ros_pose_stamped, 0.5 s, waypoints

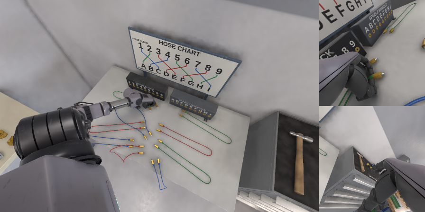R 406 -311 295, 48 -16 -86, 87 20 44, 96, tips 15 -12 123, 26 105 124, 5 106 125, -16 106 122, -40 102 103. L 350 505 -4, 0 -12 -99, -100 -1 0, 0, tips 16 -34 107, 22 -55 108, 5 -44 70, -11 -40 62, -27 -38 56. Base. Head 62 62. Camera 190 57 896, 22 41 -88, 88 -47 0
right_pose: {position: {x: 0.4062, y: -0.3110, z: 0.2952}, orientation: {x: 0.623, y: 0.737, z: 0.097, w: 0.242}}
right_gripper: {position: 0.0960}
right_thumb: {thumb_x: 0.0151, thumb_y: -0.0121, thumb_z: 0.1230}
right_index: {index_x: 0.0259, index_y: 0.1055, index_z: 0.1244}
right_middle: {middle_x: 0.0050, middle_y: 0.1064, middle_z: 0.1253}
right_ring: {ring_x: -0.0161, ring_y: 0.1063, ring_z: 0.1217}
right_little: {little_x: -0.0397, little_y: 0.1021, little_z: 0.1031}
left_pose: {position: {x: 0.3501, y: 0.5055, z: -0.0040}, orientation: {x: 0.708, y: -0.704, z: 0.043, w: 0.041}}
left_gripper: {position: 0.0001}
left_thumb: {thumb_x: 0.0156, thumb_y: -0.0343, thumb_z: 0.1069}
left_index: {index_x: 0.0216, index_y: -0.0553, index_z: 0.1083}
left_middle: {middle_x: 0.0050, middle_y: -0.0436, middle_z: 0.0697}
left_ring: {ring_x: -0.0114, ring_y: -0.0403, ring_z: 0.0618}
left_little: {little_x: -0.0271, little_y: -0.0377, little_z: 0.0561}
base: {forward: 0.0000, left: 0.0000, turn_left: 0.000}
head: {pan: 1.078, tilt: 1.083}

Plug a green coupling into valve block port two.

right_pose: {position: {x: 0.4062, y: -0.3111, z: 0.2952}, orientation: {x: 0.623, y: 0.737, z: 0.097, w: 0.242}}
right_thumb: {thumb_x: 0.0150, thumb_y: -0.0120, thumb_z: 0.1231}
right_index: {index_x: 0.0259, index_y: 0.1054, index_z: 0.1244}
right_middle: {middle_x: 0.0050, middle_y: 0.1063, middle_z: 0.1253}
right_ring: {ring_x: -0.0161, ring_y: 0.1062, ring_z: 0.1218}
right_little: {little_x: -0.0397, little_y: 0.1020, little_z: 0.1032}
left_pose: {position: {x: 0.3492, y: 0.5058, z: 0.0112}, orientation: {x: 0.708, y: -0.704, z: 0.043, w: 0.041}}
left_gripper: {position: 0.0000}
left_thumb: {thumb_x: 0.0167, thumb_y: -0.0380, thumb_z: 0.1057}
left_index: {index_x: 0.0216, index_y: -0.0523, index_z: 0.1073}
left_middle: {middle_x: 0.0050, middle_y: -0.0436, middle_z: 0.0639}
left_ring: {ring_x: -0.0114, ring_y: -0.0411, ring_z: 0.0578}
left_little: {little_x: -0.0271, little_y: -0.0387, little_z: 0.0528}
